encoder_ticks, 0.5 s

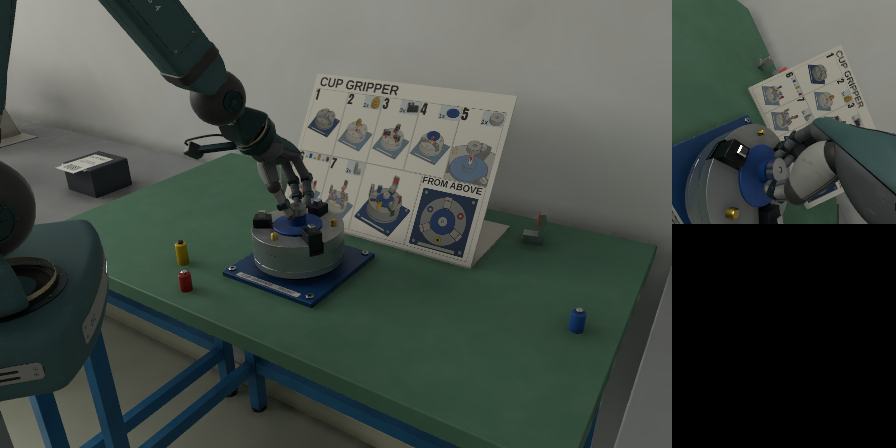R joints -30 8 137 -5 -28, 443 221 117, 24 -19 -95, 61 79 0, 30, tips 15 24 125, 24 68 126, 6 69 126. Torso joints 626. Base. Camera 303 -649 505, 21 88 -43, 97 -25 -3
1703,2143,3605,1986,1729,30,15,24,125,24,68,126,6,69,126,626,0,0,2048

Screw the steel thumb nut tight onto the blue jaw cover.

1703,2147,3605,1981,1730,8,18,56,113,22,49,120,6,51,119,626,0,0,2048
